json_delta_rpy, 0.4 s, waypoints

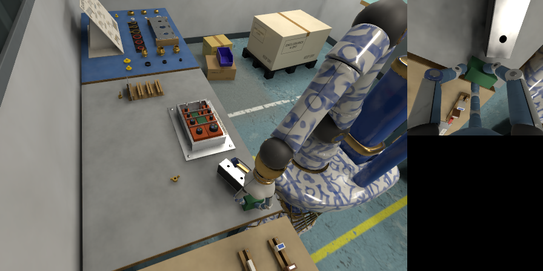R 362 99 57, 1 1 -100, -100 4 -1, 35, tips 0 -26 146, 23 13 147, -21 12 147. Base. Camera 639 308 705, -26 -59 -77, -94 32 7

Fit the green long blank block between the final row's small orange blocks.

{"arm": {"position": {"x": 0.1, "y": -0.1, "z": 0.1}, "grip": 0.20, "thumb": {"thumb_x": 0.0, "thumb_y": 3.0, "thumb_z": 0.1}, "index": {"index_x": -4.0, "index_y": -1.5, "index_z": -0.6}, "middle": {"middle_x": 4.2, "middle_y": -2.2, "middle_z": -0.8}}, "base": {"forward": 0.0, "left": -0.1, "turn_left": 0.0}}
